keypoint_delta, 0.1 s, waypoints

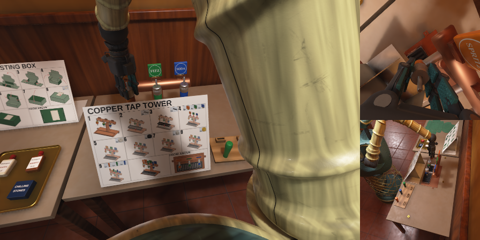R -209 377 562, -1 100 0, 66 0 75, 33. Base. Camera 1321, 0 69 72, 100 0 0

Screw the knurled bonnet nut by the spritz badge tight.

R500499500508499507496499494 B500500500
